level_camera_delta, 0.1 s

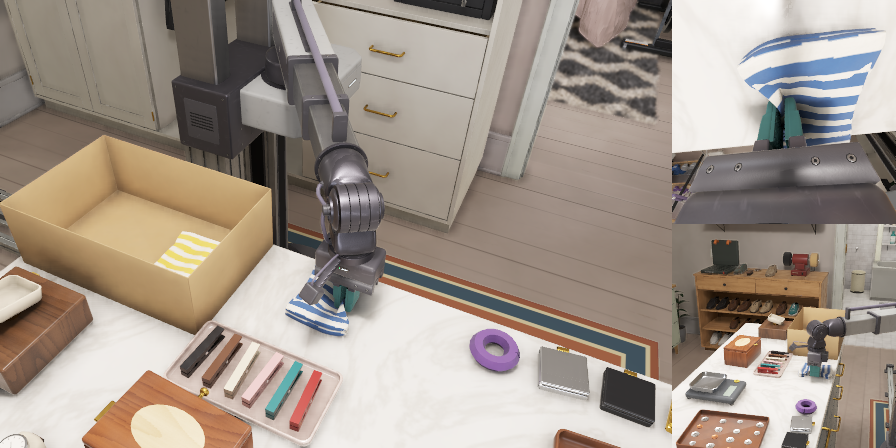R 50 674 617, 0 100 0, -91 0 41, 7. Camera 693, 3 65 76, 100 -5 0

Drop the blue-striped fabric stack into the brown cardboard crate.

R498500500500500499493
